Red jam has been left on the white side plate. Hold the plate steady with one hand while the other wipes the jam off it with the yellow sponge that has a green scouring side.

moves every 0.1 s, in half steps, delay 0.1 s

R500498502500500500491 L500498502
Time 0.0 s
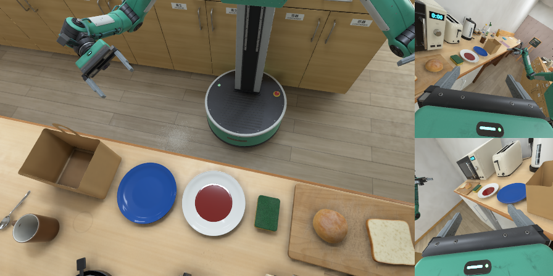C565 R415640365563529428423528443110e396673483 L601615331407527476469470590110e658662413

R508502494504502498500 L488504496500496498500
R520508482510508492486 L472516484500490494495
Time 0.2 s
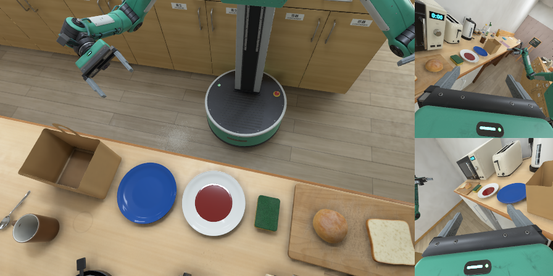C565 R415640365563529428423528443101e396673483 L601615331407527476468470590110e658662413

R534516468516512488500 L452528471502484492500
R546522455520514486491 L434538459502478490493
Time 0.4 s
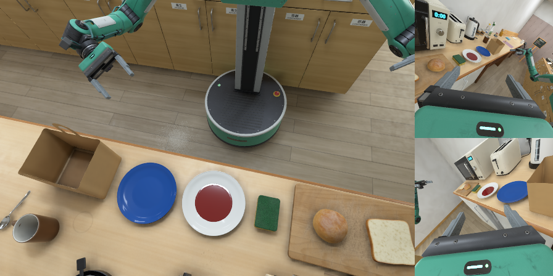C565 R418642362562530427422534448093e396673482 L596617328409529472463471588107e658662413

R551524447524516484500 L423544455502476488500
R553524445524518482491e517510448 L421546453502476486500e476506474
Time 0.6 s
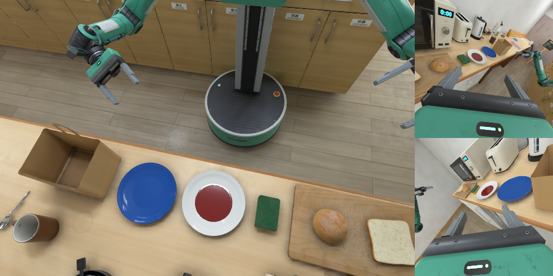C565 R425645355559534427421545458084e397673476 L586623321414535463452472583103e656663411

R555524445524518482500e523512444 L421546451502476486500e468508466
R555526445524518484492e525512442 L421544453502476488495
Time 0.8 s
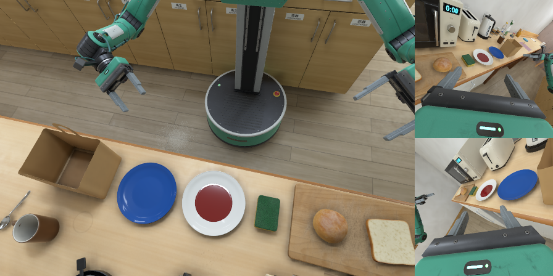C565 R429647350557535426422552465075e398674473 L580628317418538457446474580103e654664409

R555526447524518484500e529510440 L421544453502474488500
R553524447524518482491e535510438 L421544453502474488500
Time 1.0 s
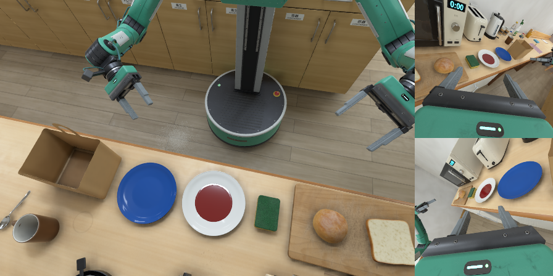C565 R437651342554540426424562478067e402676464 L569634310426543449436476573098e648665403

R555524447526518482500e539510436 L419544453502476486500
R553526447524516484491e543510436 L421546455502476486495
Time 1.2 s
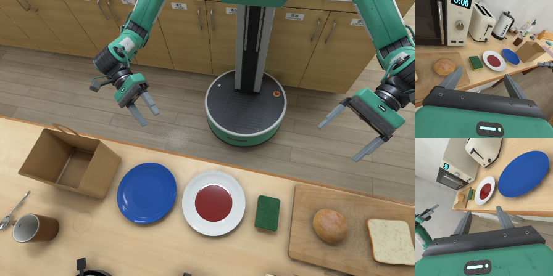C565 R443654335552543426428569490058e407677457 L560639305433547443428479566098e642666398

R553526447524516484500 L421544455502474488500
R553528447524518482492 L421544453502474488500
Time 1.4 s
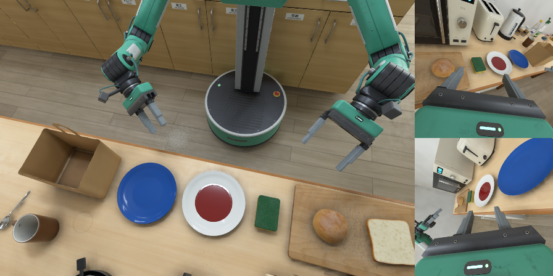C565 R449657329550547427432574501049e411678450 L552644299441551437421482559093e634668394

R553530447524518484500 L423546453502476486500
R551534449524518484491 L425550455502476486496
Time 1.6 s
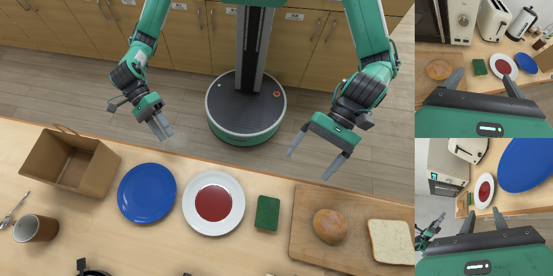C565 R455661323549550429438577512041e417678444 L544650294450554433415486551093e624670389

R547540449524518482500 L431556455502474488500
R543546452524518482492 L441564455504474488497
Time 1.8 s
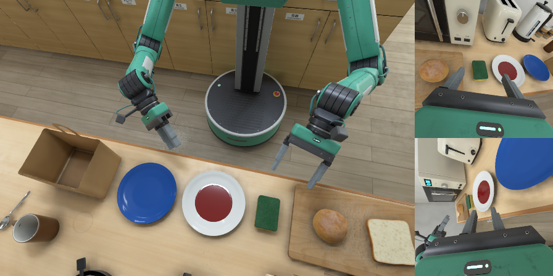C565 R460664318548553430443579521032e420679441 L538654290457556430412488545089e619670387

R540548458524518484500 L454568459504476486500
R532546466524518484491 L466568466502476486500e470474468
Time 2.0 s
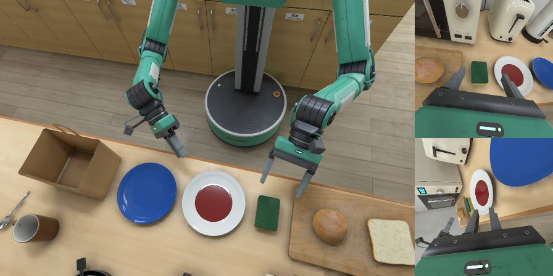C565 R464670313547556432450581532024e426679436 L532662284466559427407492536086e610671385

R524540476522516486500 L482558476502478488500e515442454
R518532482518512488500 L500548482502482490500e527432452
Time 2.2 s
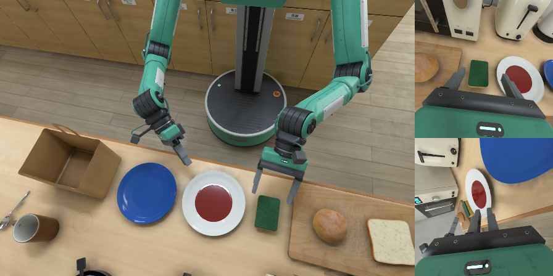C565 R468675309546559434458580542015e431679432 L528669281476561425404497528086e606669382

R512518490510508492500 L506532488500488494500e518452468
R504506498 L504512496500494498497e504478486
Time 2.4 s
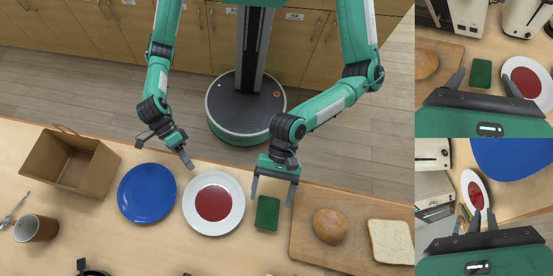C565 R470679307546561436464579549015e435679429 L528675278483562423402500522086e610660376

L500500504502498500497
R498498504500500500500 L500496504
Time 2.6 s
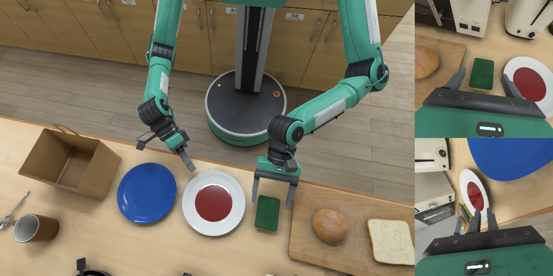C565 R470679307546561436464579549015e435679430 L528675278484562424402500521083e610659376

hold
hold
hold
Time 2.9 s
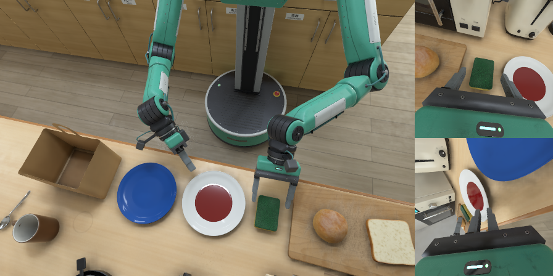C565 R470679307546561436464579550015e435679430 L529675278484563424402500521083e610659375

R500496502
hold
hold
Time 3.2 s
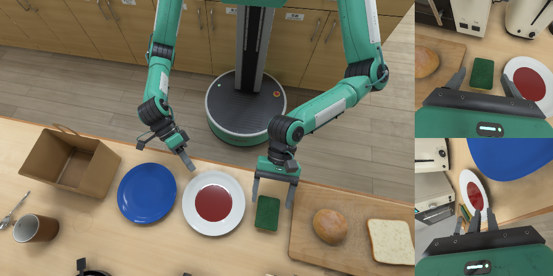C565 R470679307546561436464579550015e435679429 L528675278484563424402500521083e610659375

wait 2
R500496504 L500496504
hold
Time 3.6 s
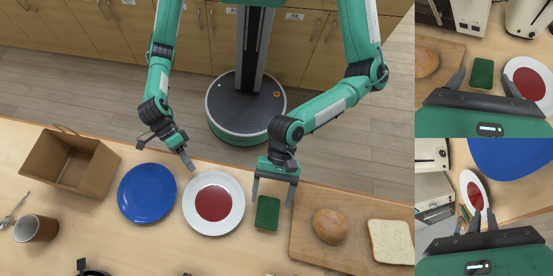C565 R470679307546561436464579550015e435679430 L528675278484563424402500521083e610659375

L500496504
hold
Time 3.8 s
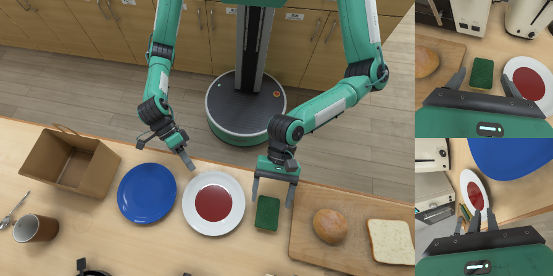C565 R470679307546561436464579550015e435679430 L528675279484563424402500521083e610659375

hold
R500508496 L500510494
R502520490 L498522484
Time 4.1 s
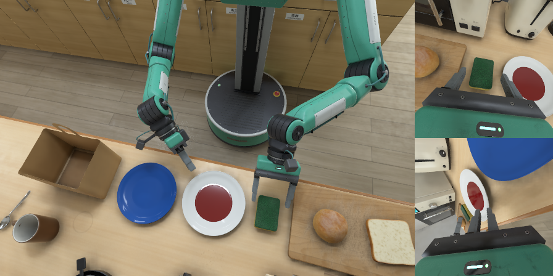C565 R470679307546561436464579550015e435679429 L528675278484563424402500521083e610659375

R508528482 L498534478e488496494
R510532478 L496538476e488492492
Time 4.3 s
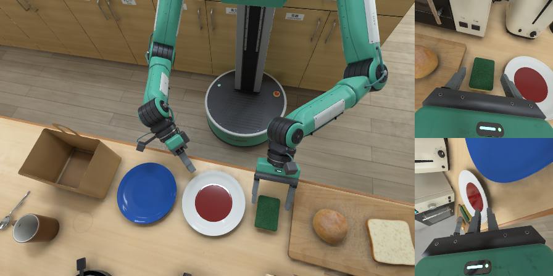C565 R470681306546561436464579550015e435679429 L528677277484563424402500521083e609660375

R512526480 L498536480e488494492
R512518484 L498528488e490496494
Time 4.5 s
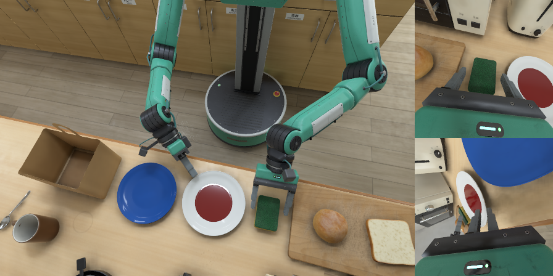C565 R471686302547561436464579550015e438678427 L528683273484563424402500521083e608659374

R510508490 L498516494e492498498
R506502496 L498508498e492498498
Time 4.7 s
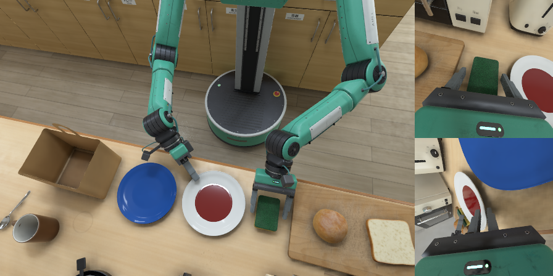C565 R473688301547561436464579550015e439678426 L528686272484563424402500521083e607658374

L500504500
hold
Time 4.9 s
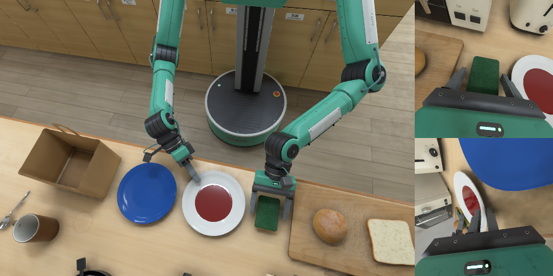C565 R473688300546561436464579550015e439678426 L527687271484563424402500521083e607658374

R500498502
R500498502500500500485 L500496502498500500465
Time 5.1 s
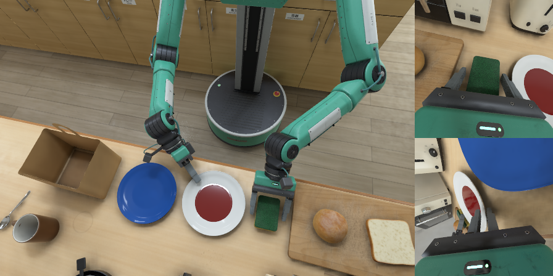C565 R473688300546561436464579550015e439678426 L527687271484563424402500521083e607658374

hold
L500498504500500500500
